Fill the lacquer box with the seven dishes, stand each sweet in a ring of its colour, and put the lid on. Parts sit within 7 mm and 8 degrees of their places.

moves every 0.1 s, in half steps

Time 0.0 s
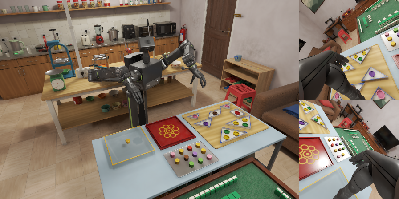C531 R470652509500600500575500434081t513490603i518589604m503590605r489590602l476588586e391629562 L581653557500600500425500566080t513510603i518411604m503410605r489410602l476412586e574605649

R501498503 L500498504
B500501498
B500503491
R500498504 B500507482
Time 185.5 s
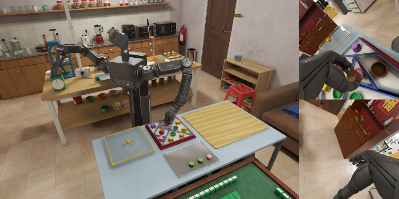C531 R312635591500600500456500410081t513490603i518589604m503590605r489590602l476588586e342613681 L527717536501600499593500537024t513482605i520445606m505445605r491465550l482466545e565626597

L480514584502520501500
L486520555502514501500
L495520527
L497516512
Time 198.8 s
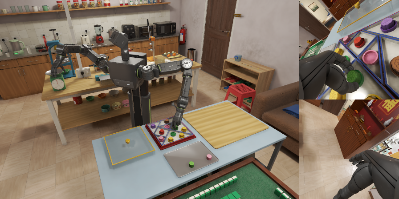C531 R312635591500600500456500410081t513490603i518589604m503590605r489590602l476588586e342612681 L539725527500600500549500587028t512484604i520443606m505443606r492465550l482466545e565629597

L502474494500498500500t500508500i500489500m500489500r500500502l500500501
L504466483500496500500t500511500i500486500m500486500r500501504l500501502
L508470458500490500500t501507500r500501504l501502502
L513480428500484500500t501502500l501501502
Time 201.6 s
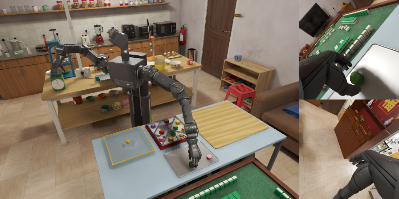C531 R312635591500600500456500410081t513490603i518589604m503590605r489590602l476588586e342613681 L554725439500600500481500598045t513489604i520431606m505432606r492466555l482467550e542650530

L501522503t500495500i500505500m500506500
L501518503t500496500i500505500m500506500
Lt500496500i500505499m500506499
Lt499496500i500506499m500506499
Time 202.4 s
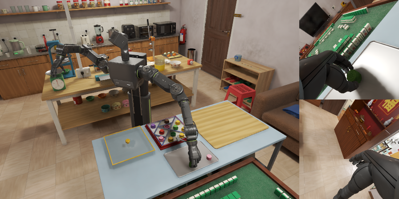C531 R312635591500600500456500410081t513490603i518589604m503590605r489590602l476588586e342613681 L554728439500600500481500598026t512482605i520442605m505444606r492466555l482467550e541652529

Li500505500
Lt500498499i500499500m500502499
Lt501491499i500500499m500504499r500500499l500500499
Lt501492499m500503499r500500498l500500498
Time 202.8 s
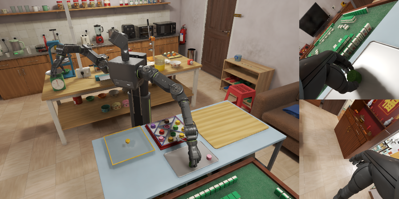C531 R312635591500600500456500410081t513490603i518589604m503590605r489590602l476588586e342613681 L554728439500600500481500598025t513481604i520443605m505444605r492466555l482467550e541652529

L501496503t500494499r500500497
Lt500496499i499502500l501500498
Lr500500498l501500498
Lr500499498
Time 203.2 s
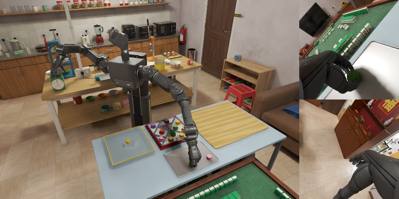C531 R312635591500600500456500410081t513490603i518589604m503590605r489590602l476588586e342613681 L554727440500600500481500598024t513481604i520443605m505444605r492466552l483467547e541652529

hold
hold
L499492502
L499482502
L501464503
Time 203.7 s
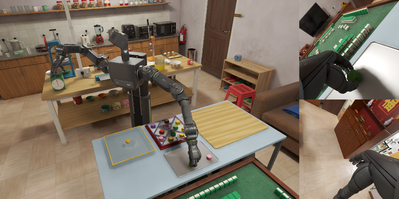C531 R312635591500600500456500410081t513490603i518589604m503590605r489590602l476588586e342613681 L554726440500600500481500598024t513481604i520443605m505444605r492465551l483467547e541651529

L500446504
L499442509
L495448518
L488466542
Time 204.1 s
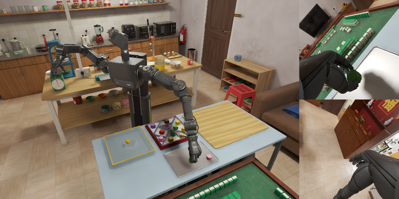C531 R312635591500600500456500410081t513490603i518589604m503590605r489590602l476588586e342613681 L554718441500600500481500598024t513481604i520443605m505444605r492465551l483467547e545647532

L480480568
L472492596
L467496616m500504499l500499499
L463498628t499494500
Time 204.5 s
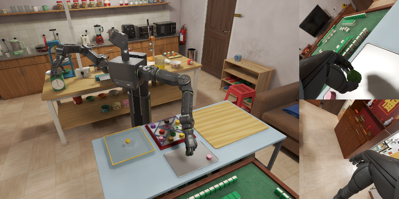C531 R312635591500600500456500410081t513490603i518589604m503590605r489590602l476588586e342613681 L550717455500600500481500598024t513481604i520443605m506445605r492465551l482466546e554641543

Re500500500 L462498635t499494499r500500499e552468597
L461498636l500500499
L459500635t500494499
L459502635
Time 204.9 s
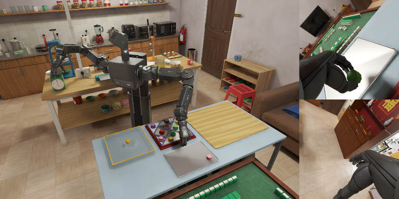C531 R312635591500600500456500410081t513490603i518589604m503590605r489590602l476588586e342613681 L543716475500600499481501598024t512481604i520443605m506445606r492465550l482466545e562636558

L460500633
L460500633
L461500632
L464504624e513486584
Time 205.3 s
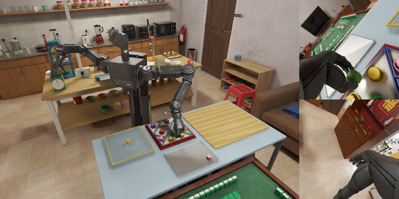C531 R312635591500600500456500410081t513490603i518589604m503590605r489590602l476588586e342613681 L537716496500600499481501598024t512481604i520443605m506445606r492465550l482466545e565633572

L468508610e507494571
L476514582e504504553
L486520552e502506527
L493520526
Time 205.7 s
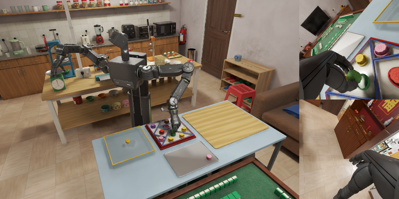C531 R312635592500600500456500410081t513490603i518589604m503590605r489590602l476588586e342612681 L533718508500600499481501598024t512481604i520443605m506445606r492465550l482466545e566632582

L498516511t501496500i500501500
L500510504
Lt501496499l500500501
Lm499503499r500500501
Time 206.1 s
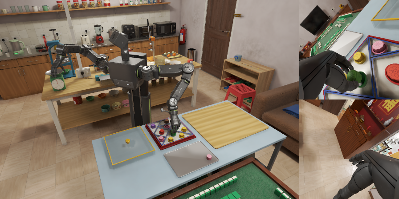C531 R312635591500600500456500410081t513490603i518589604m503590605r489590602l476588586e342613681 L533720509500600500481500598024t513481605i520443605m506445606r492465550l482466546e566633582

hold
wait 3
L500500500
hold
Lt499496500
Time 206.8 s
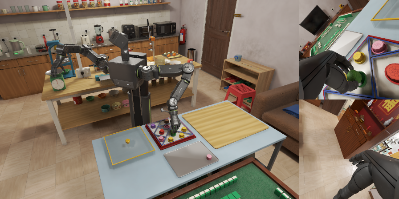C531 R312635591500600500456500410081t513490603i518589604m503590605r489590602l476588586e342613681 L533720509500600500481500598024t513481604i520443605m505445606r492465551l482466546e566633581

L501500498
hold
hold
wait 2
L499502502
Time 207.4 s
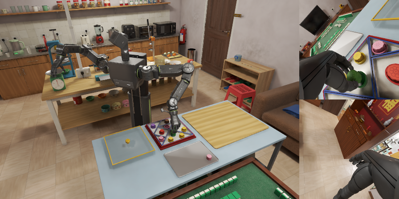C531 R312635591500600500456500410081t513490603i518589604m503590605r489590602l476588586e342613681 L533720509500600500481500598025t512481605i520443605m505445606r492465551l482466546e566633581

L497506501
L497512501
L497518501
L500522500
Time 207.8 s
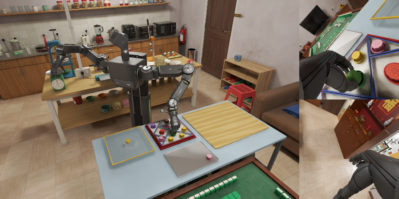C531 R312635591500600500456500410081t513490603i518589604m503590605r489590602l476588586e342613681 L533722509500600500481500598025t512481605i520443605m505445606r492465551l482466546e566634580

L499522502
hold
L500508500
L500502500
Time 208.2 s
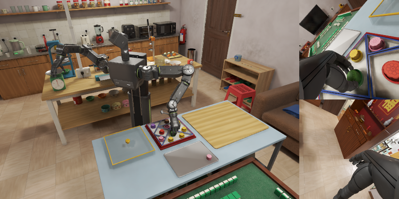C531 R312635591500600500456500410081t513490603i518589604m503590605r489590602l476588586e342613681 L533725509500600500481500598025t512481605i520443605m505445606r492465551l482466546e566635579

hold
hold
Lt499498500m500501500
L500498500t500499500i500501500m500501500
Lt500501500i500499500m500499500
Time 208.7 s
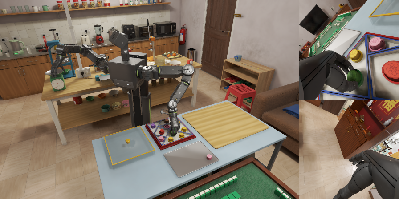C531 R312635591500600500456500410081t513490603i518589604m503590605r489590602l476588586e342613681 L533725509500600500481500598025t512482605i520443605m505444606r492465551l482466546e566635579

L502496501t500502500i500498500m500498500
L502492501t500502500i500497500m500497500
L502486501t500503500i500496500m500497500
L505476496t501507500i500492500m500491500r500500502l500500501
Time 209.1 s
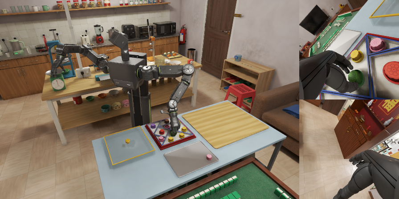C531 R312635591500600500456500410081t513490603i518589604m503590605r489590602l476588586e342613681 L533723509500600500481500598032t512485605i520439605m505441606r492465551l482466546e566635579

L510470488500498500500t501510499i500488500m500487499l500501502
L528472468500492500500i500491500
L548480447500488500500t500504500r500500502l501501502
L570490424500482500500t500501500l500500501
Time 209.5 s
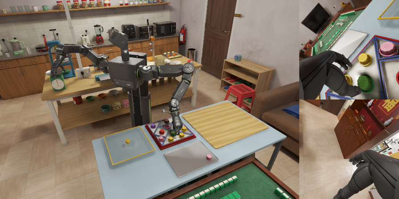C531 R312635591500600500456500410081t513490603i518589604m503590605r489590602l476588586e342613681 L538720504500600500477500597052t513494605i520429606m505429605r492465553l482467549e566633579

L584496409500480500500m501499500l500500502
L593498398498478499500r499500501
L595498395498476499500
L596498393498476499500r500501501
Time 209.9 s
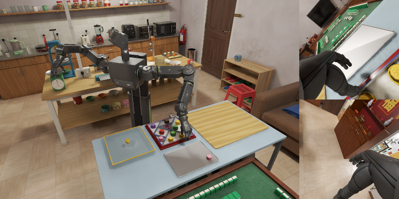C531 R312635591500600500456500410081t513490603i518589604m503590605r489590602l476588586e342613681 L552719488499600501466499594052t513493605i520429605m506428605r491466555l482467550e565633570

L596498393498476499500
L596498393498476499500
L598498394498476499500
L598502394499476497500
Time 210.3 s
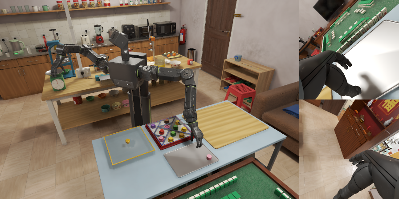C531 R312635591500600500456500410081t513490603i518589604m503590605r489590602l476588586e342613681 L567719472499600501454499589052t513493605i520429605m506428605r492466555l482467550e562636558

L597506396499476497500
L590514403499478497500
L578520414498480499500
L557518437497484498500
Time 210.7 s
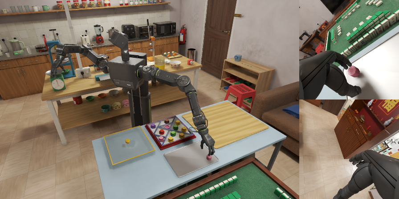C531 R312635591500600500456500410081t513490603i518589604m503590605r489590602l476588586e342613681 L581722457499600501444498583052t513493605i520429605m506428605r492466555l482467550e554643543

L537514460
L520506480
L510502492
hold
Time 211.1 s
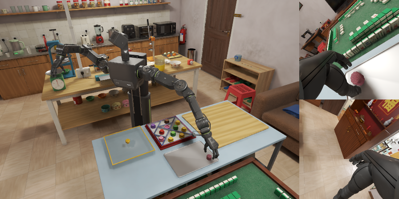C531 R312635591500600500456500410081t513490603i518589604m503590605r489590602l476588586e342613681 L584723453500600500442500581052t513493605i520429605m506428605r492466555l482467550e548648536

hold
hold
L501506503t500497500i500502500m500503500e494496491
L501514503t500495500i500504500m500505500e490504489
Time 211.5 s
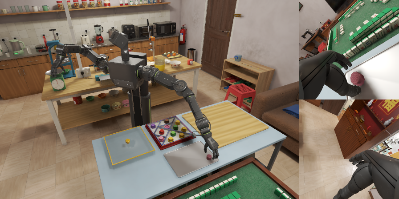C531 R312635591500600500456500410081t513490603i518589604m503590605r489590602l476588586e342613681 L584724453500600500442500581049t513492605i520430605m506430605r492466555l482467550e548648536

L501520503i500505500
L501524503t500495500i500505500m500505500
Lt500496500i500505500m500505500
Lt500496500i500505500m500505500
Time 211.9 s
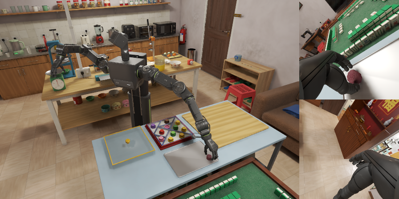C531 R312635591500600500456500410081t513490603i518589604m503590605r489590602l476588586e342612681 L584728453500600500442500581037t513486605i520436606m506436605r492466555l482467550e546650534

Lt500496500i500505500m500505500
Lt500496500i500506500m500505500
Lt500496500i500506500m500505500
Lt500496500i500506500m500505500
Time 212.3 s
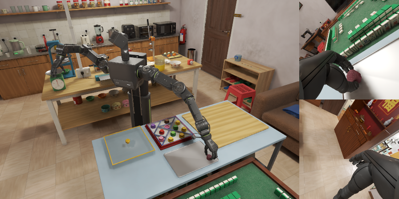C531 R312635591500600500456500410081t513490603i518589604m503590605r489590602l476588586e342612681 L584728453500600500442500581027t513482605i520443606m506442605r492466555l482467550e546650534

Lt500495500i500506500m500505500
Lt500500499i500501500m500502500
Lt500495499i500503499l500500499
Lt500492499m500501499r500500498l501500498
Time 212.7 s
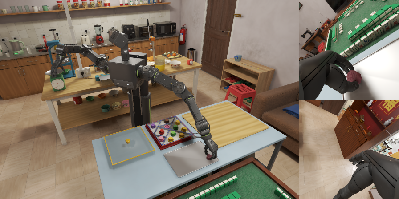C531 R312635591500600500456500410081t513490603i518589604m503590605r489590602l476588586e342612681 L584728453500600500442500581025t513482604i520445606m506444605r492466555l482467550e546650534

Li499504499m500502499
L500498504m500503499r500500497l501500498
Lt501493499i499505499l500500498
Lr500500498l500500498
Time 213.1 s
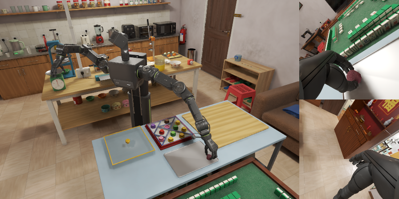C531 R312635591500600500456500410081t513490603i518589604m503590605r489590602l476588586e342612681 L584728453500600500442500581024t512481605i520445606m506444605r492466552l482467547e546650534

hold
hold
L499492502r500499499l500499499
L499482502
L499462502
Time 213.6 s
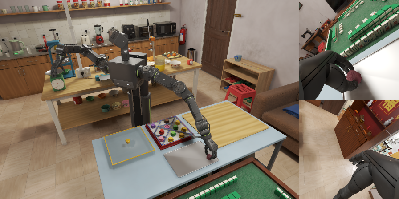C531 R312635591500600500456500410081t513490603i518589604m503590605r489590602l476588586e342612681 L584727453500600500442500581024t512481605i520445606m506444605r492466551l482466546e546649534

L501446503t502493499r499499499
L498442506500502500500
L491448514500506500500
L478464531500516500500
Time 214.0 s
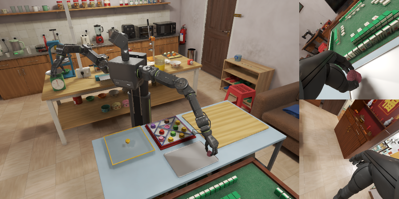C531 R312635591500600500456500410081t513490603i518589604m503590605r489590602l476588586e342612681 L584719453500600500442500582024t513481605i520445606m506444605r491465550l482466545e550644538

L464480549500526500500
L449490569500538500500
L437496583500546500500
L430496591501552503500
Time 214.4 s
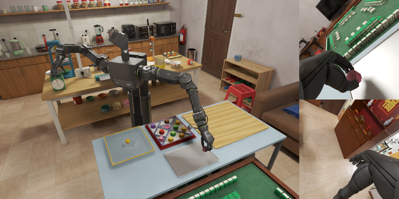C531 R312635591500600500456500410081t513490603i518589604m503590605r489590602l476588586e342612681 L577717462501600500457501590024t513481605i520445606m506444605r491465550l482466545e558639550

L427498596501554503500e541472595
L427498596501554503500e532474591
L426500598502554501500e526478585
L426500595501554503500e521480579
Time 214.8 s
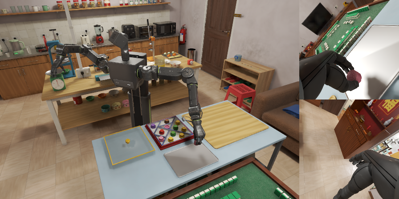C531 R312635591500600500456500410081t513490603i518589604m503590605r489590602l476588586e342612681 L566716476501600500484500599024t513481605i520445606m506444605r491465550l482466545e563635564

L426500595502556501500t500493498e516478576
L426500595501556503500e512476571
L426500595502556501500
L426500595501554503500
